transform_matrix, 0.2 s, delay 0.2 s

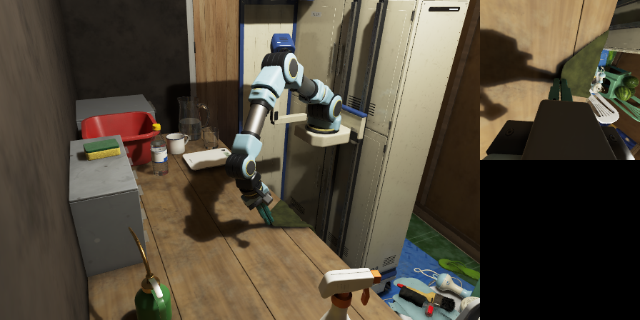R 482 -553 21, -3 44 -90, -5 90 44, 3. Camera 1288 -1018 676, -82 37 -43, 40 92 1
matrix: -0.999 -0.046 -0.029 0.482 -0.054 0.896 0.440 -0.553 0.006 0.441 -0.898 0.021; gripper: 0.003

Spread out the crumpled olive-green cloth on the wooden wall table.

matrix: -0.999 -0.033 -0.019 0.481 -0.038 0.912 0.408 -0.564 0.004 0.409 -0.913 0.021; gripper: 0.005
